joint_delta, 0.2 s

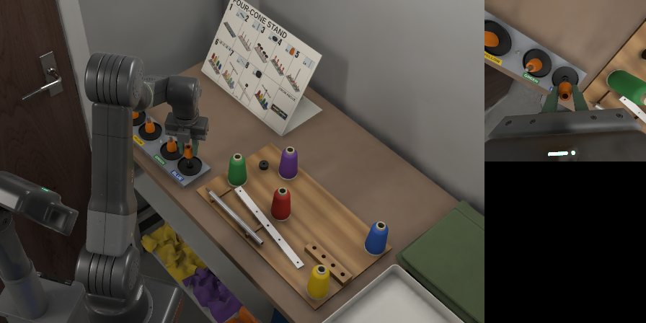R joints -6 36 91 0 53 0, 536 -16 92, 0 0 -100, 10 -100 0, 27. Torso joints 418. Base. Camera -595 -490 1469, 63 18 -76, 28 -96 1

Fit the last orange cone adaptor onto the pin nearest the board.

R500520509500471500496 B500500500
